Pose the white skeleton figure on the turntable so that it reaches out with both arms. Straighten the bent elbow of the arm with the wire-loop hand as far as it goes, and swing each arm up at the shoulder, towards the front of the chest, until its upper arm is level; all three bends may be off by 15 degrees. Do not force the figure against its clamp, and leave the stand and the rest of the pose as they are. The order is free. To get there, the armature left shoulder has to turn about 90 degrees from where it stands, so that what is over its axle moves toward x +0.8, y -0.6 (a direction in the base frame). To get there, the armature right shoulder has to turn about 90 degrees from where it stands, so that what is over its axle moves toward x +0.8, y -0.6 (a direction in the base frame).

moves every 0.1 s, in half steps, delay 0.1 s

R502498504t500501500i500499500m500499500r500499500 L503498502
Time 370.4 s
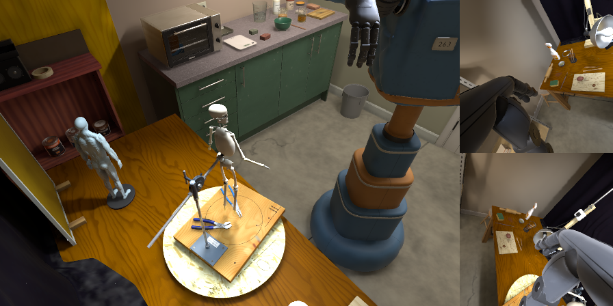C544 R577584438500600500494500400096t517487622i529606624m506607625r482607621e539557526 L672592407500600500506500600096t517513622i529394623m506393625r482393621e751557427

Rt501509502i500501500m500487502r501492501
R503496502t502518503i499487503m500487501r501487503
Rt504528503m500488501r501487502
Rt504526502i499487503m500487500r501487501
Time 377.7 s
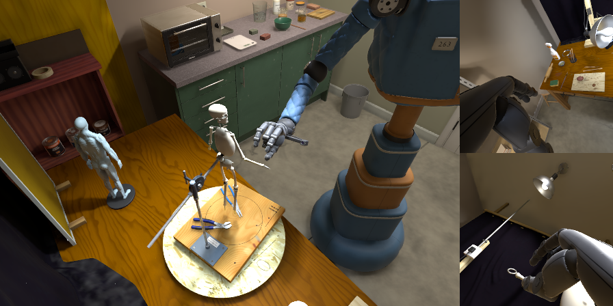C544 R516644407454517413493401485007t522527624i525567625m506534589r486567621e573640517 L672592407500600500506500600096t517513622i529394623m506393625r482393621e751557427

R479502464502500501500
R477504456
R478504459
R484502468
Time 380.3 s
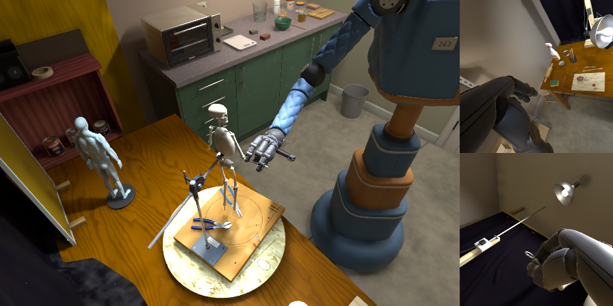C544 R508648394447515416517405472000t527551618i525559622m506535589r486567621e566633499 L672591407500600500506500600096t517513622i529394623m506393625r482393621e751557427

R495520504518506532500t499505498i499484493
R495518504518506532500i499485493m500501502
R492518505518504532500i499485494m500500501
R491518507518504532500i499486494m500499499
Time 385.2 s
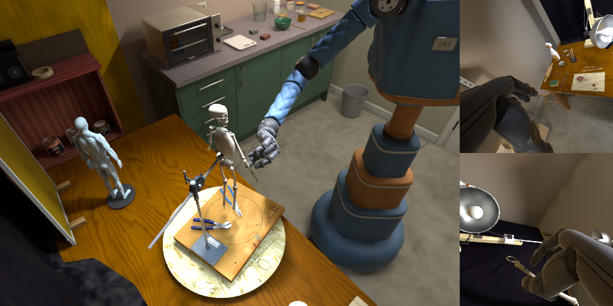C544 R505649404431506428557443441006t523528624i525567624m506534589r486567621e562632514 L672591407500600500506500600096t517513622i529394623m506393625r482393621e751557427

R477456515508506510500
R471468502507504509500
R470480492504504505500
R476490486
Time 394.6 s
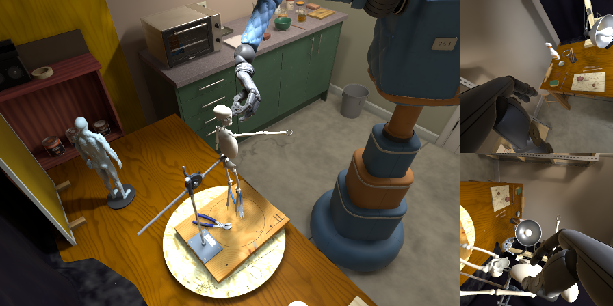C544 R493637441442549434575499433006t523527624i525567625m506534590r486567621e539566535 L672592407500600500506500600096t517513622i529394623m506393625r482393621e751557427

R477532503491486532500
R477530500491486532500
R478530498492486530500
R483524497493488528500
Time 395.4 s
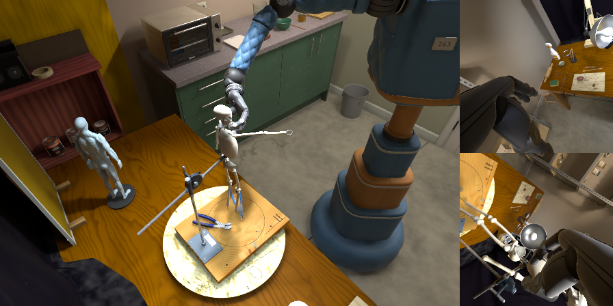C544 R484648439442517420581523446006t523527624i525567625m506534590r486567621e537577519 L672592407500600500506500600096t517513622i529394623m506393625r482393621e751557427

hold
R503496502500500500500
hold
hold
R491496488501498498500
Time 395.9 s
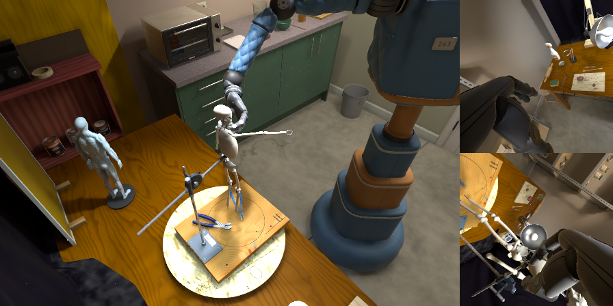C544 R483649439443516419581524447006t523527624i525567625m506534590r486567621e537578518 L672592407500600500506500600096t517513622i529394623m506393625r482393621e751557427

R477498472501496498500
R472502465e504536438
R475504464e506542446
R481504473500500500500e509542457
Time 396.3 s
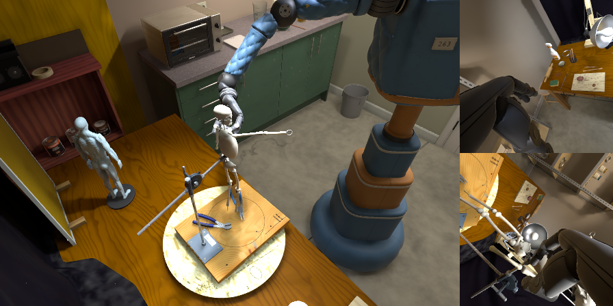C544 R478650433445517418583524449006t523527624i525567625m506534590r486567621e537584507 L672592407500600500506500600096t517513622i529394623m506393625r482393621e751557427

R487498478
R494496490
hold
Rr500502500
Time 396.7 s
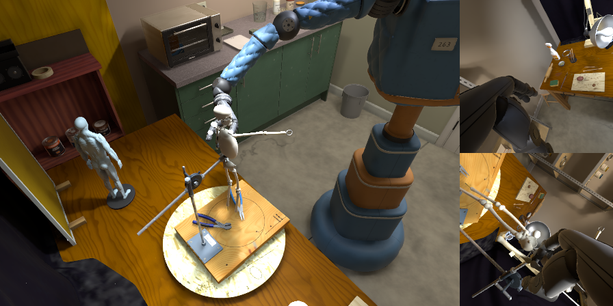C544 R475650429445517418583524449006t523527624i525567625m506534590r486566621e539589503 L672591407500600500506500600096t517513622i529394623m506393625r482393621e751557427

hold
Rt501507500i499494500
Rt503521495i499488496r500501500
Rt503521494i499488496m500500499r501491498
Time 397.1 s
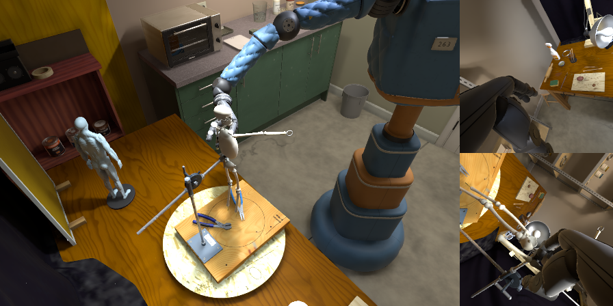C544 R475650428445516418583524449000t524535623i525561624m506534590r486566621e539589502 L672592407500600500506500600096t517513622i529394623m506393625r482393621e751557427

Rt503521493i499488496m500501499r501489497
Ri499489495r501492497
Ri499489495m500502501
Ri499489495m500502503r500496499
Ri499489495m500502505r500495499
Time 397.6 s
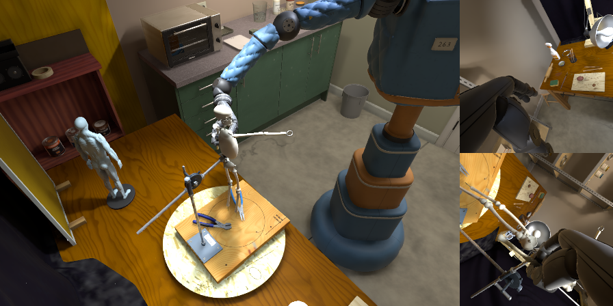C544 R475650428445516418583524449000t525547620i524556622m506533589r486557618e539589502 L672592407500600500506500600096t517513622i529394623m506393625r482393621e751557427

Rm500502506r500494498
Rm500502506
Rm500502506
Rm500503506
Rt502515493m500504506
hold
Rm500505505
R503496502504502498500m500506505
R502498504511504493500
R507498504518504485500i499488495m500505505
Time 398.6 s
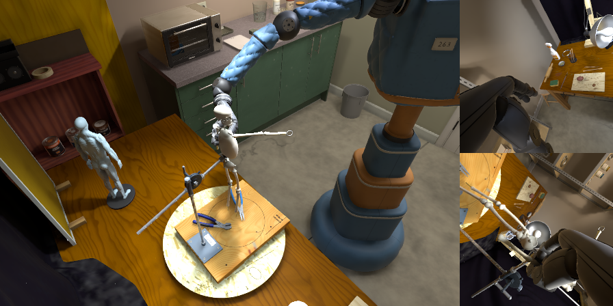C544 R475650428444519419582524449000t525547620i524557622m506534588r487557618e538587503 L672592407500600500506500600096t517513622i529394623m506393625r482393621e751557427

R510498506524504479500r500497499
R514498511528504477500i499487494m500503507
R517496515528504472500m500503507
R518492517528504472500
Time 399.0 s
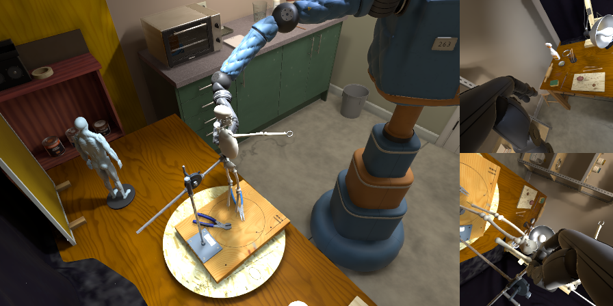C544 R477651429446537425584522450000t525547621i525558622m506535587r487554617e537582506 L672592407500600500506500600096t517513622i529394623m506393625r482393621e751557427

R519490516528504472500
R519488516528506472500
R519484516530508473500m500500504r500498499
R518482517531508474500r500496499
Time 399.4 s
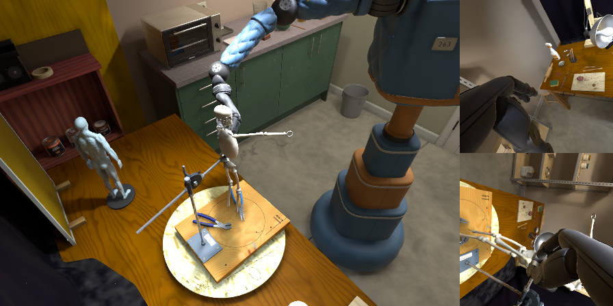C544 R481649433454564438586514451000t525547621i525558622m506534587r487554617e536578510 L672592407500600500506500600096t517513622i529394623m506393625r482393621e751557427

R514482515533510480500m500500504r500495498
R511480516535512484500m500502506r500495498
R510478518535512488500m500504507
R509478517536512491500m500505509r500496498
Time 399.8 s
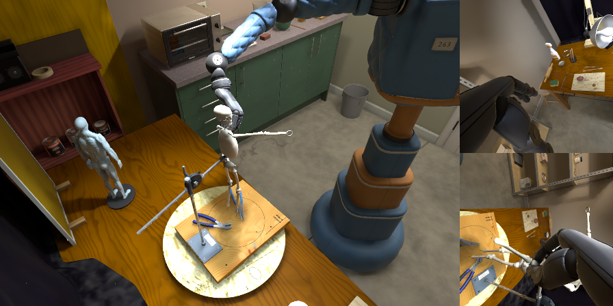C544 R483646436460582459584515447000t525547621i524557622m506532586r487551617e536576510 L672592407500600500506500600096t517513622i529394623m506393625r482393621e751557427

R508476514536512494500
R506474513537510496500
R505472515538508499500
R505470512538504502500
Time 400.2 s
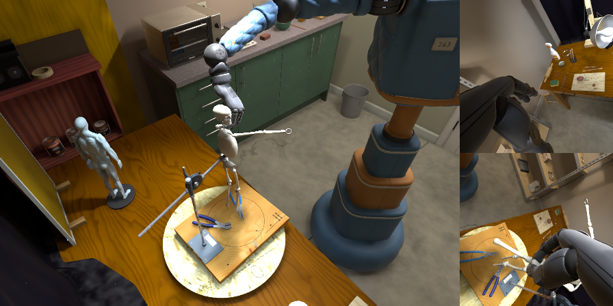C544 R484642439461591486580526446000t525548620i524557622m506532587r487552617e537574504 L672592407500600500506500600096t517513622i529394623m506393625r482393621e751557427

R503468511539500505500m500504504
R502466508537494508500m500506506
R502466508533490510500r500494497
R501466505528486512500t502511494m500505507
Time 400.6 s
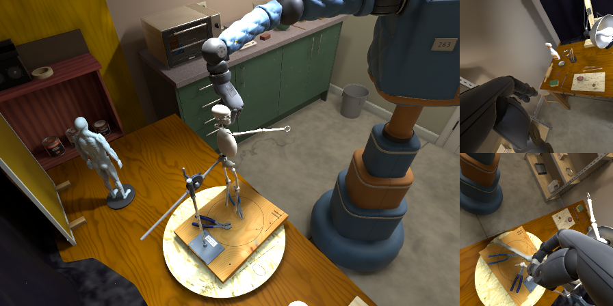C544 R483637441457590511580543458000t526550619i524556622m506533586r487554618e539572491 L672592407500600500506500600096t517513622i529394623m506393625r482393621e751557427

R501470505522484510500m500505509
R502474504516486509500t501511494m500505509r501492496
R503478502510488506500i499487494m500505508r501491495
R505482503505492503500i499486494m500505507
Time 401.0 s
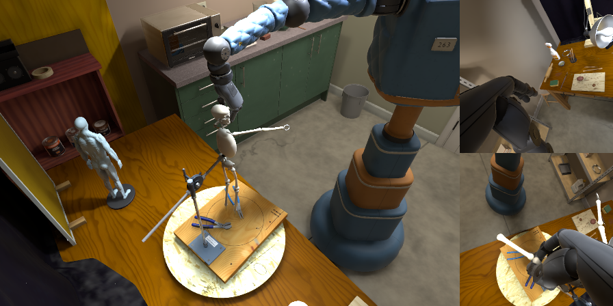C544 R481632442449583521579555474000t527551619i525559623m506534590r486557620e542571483 L672592407500600500506500600096t517513622i529394623m506393625r482393621e752557427

Ri499486494m500505506
Ri499486494m500504504
Rm500504503r501488493
Ri499487495m500503502
Rt496480505i501506500m500502502r499506499
Rt496481504m500501502
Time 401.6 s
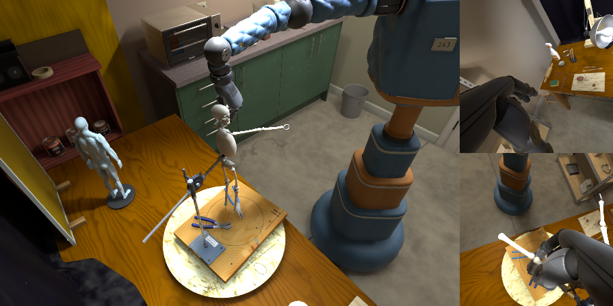C544 R481631442448582523579556477000t527551619i525561623m506535589r486559621e543571482 L672592407500600500506500600096t517513622i529394623m506393625r482393621e752557427

Rt496480504i501506499m500500502r499506499
Rt497482502i501506499m500497500r499506499
R506496501497498501500i501506499m500496498r499506499
Ri501506499r499507500
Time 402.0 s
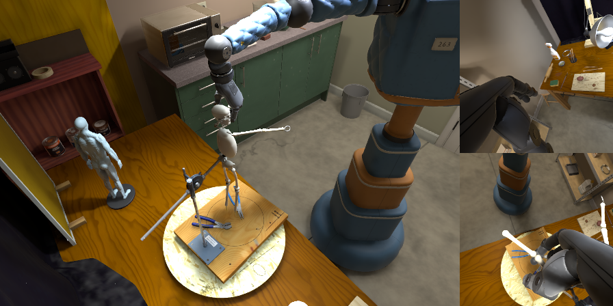C544 R482631442448583521579556477009t522526624i526569622m506534591r485568620e542570483 L672591407500600500506500600096t517513622i529394623m506393625r482393621e751557427

Rt500497500i500503500m500500499
Ri500499502m500502500r500500501
Ri499494501r500497501
Ri499495501r500496501
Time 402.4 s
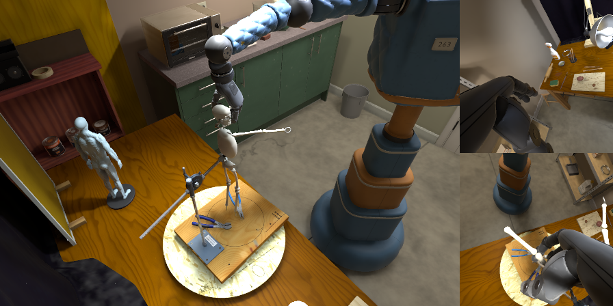C544 R481631442448583521580556477015t522521624i526573623m506533589r485573620e542570483 L672592407500600500506500600096t517513622i529394623m506393625r482393621e751557427

Ri500498501
Ri500495501
Ri499494501
hold
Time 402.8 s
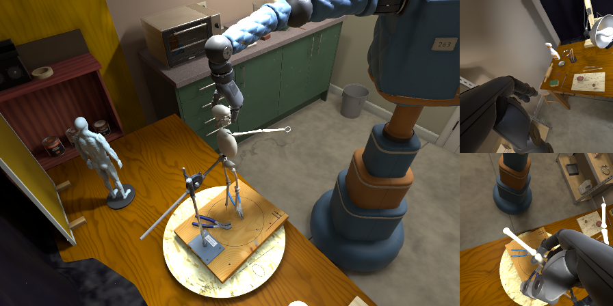C544 R481631442448583521580556477014t522521624i525568624m506534589r485570621e542570483 L672592407500600500506500600096t517513622i529394623m506393625r482393621e751557427

Ri500497501
Ri500501500
Ri501505499
R508496502i501506499
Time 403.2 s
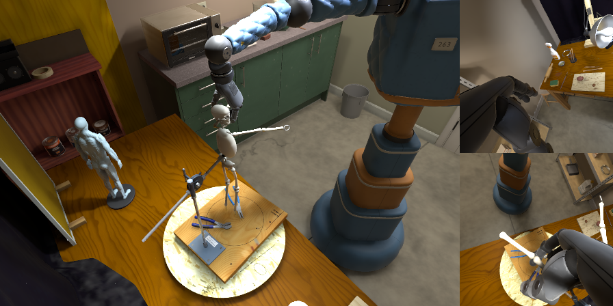C544 R481631442448583521579556477013t522521624i525567625m506534589r485570621e542570483 L672592407500600500506500600096t517513622i529394623m506393625r482393621e751557427

R517502499
R530504497i500501500
R533490496i500498500
R530470497499500502500
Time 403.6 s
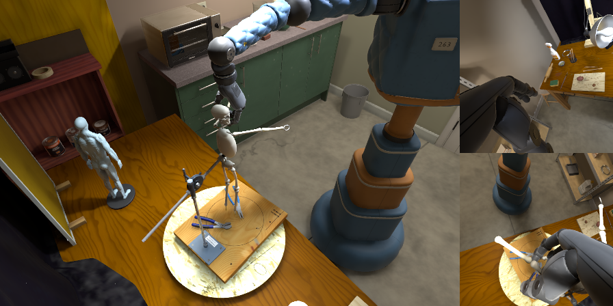C544 R485632440448583521579556477015t522521624i526571624m506534589r485570621e540569488 L672592407500600500506500600096t517513622i529394623m506393625r482393621e751557427

R537454496495500504500
R548446498491500507500
R552456507489500510500
R553470517485500514500
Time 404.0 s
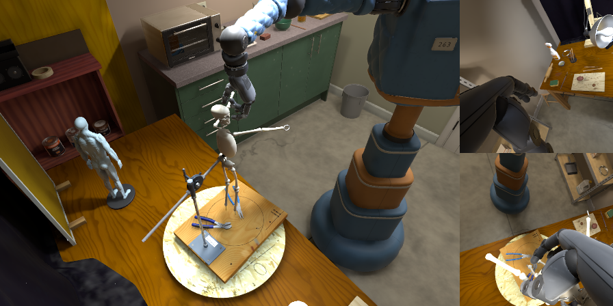C544 R493622439444581517577558474014t522521624i526570624m506534589r485570621e537568501 L672592407500600500506500600096t517513622i529394623m506393625r482393621e751557427

R554478523481500517500
R556486526479500520500
R554494530479500520500
R547498527481500517500
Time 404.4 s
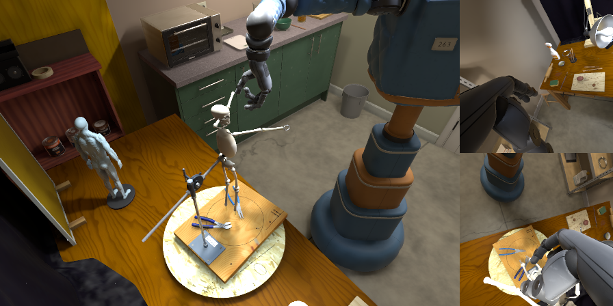C544 R503619443434575507569564466014t522521624i526570624m506534589r485570621e536575516 L672592407500600500506500600096t517513622i529394623m506393625r482393621e751557427

R536498521486498512500e509534547
R522498510e505520519
R508498502499500502500
R502498501
